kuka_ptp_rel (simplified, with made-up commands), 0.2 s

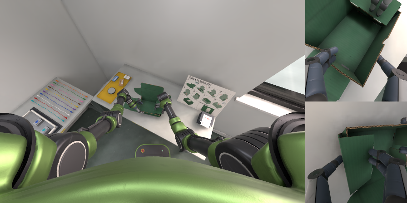R joints -19 9 75 -17 -94 -58, 496 -71 75, 8 34 -94, 22 91 35, 60, tips 0 -39 145, 12 38 147, -12 38 146. L joints 4 26 38 37 -108 -5, 515 105 69, 6 -59 -80, -97 -24 10, 92, tips 0 55 146, 12 -50 147, -12 -57 146. Torso joints 805. Base. Head 0 62. Camera 98 0 992, 47 0 -88, 0 -100 0

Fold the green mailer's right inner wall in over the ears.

R: PTP_REL {A1 -0.02, A2 -0.09, A3 0.15, A4 -0.01, A5 -0.04, A6 0.01}
R: GRIP(59.0)
L: PTP_REL {A1 -0.14, A2 -5.00, A3 10.17, A4 -0.21, A5 -0.67, A6 0.91}
L: GRIP(109.8)
L: SET_thumb({thumb_x 0.0, thumb_y 11.2, thumb_z 0.9})
L: SET_index({index_x 0.0, index_y -10.9, index_z 1.4})
L: SET_middle({middle_x 0.0, middle_y -11.4, middle_z 0.9})
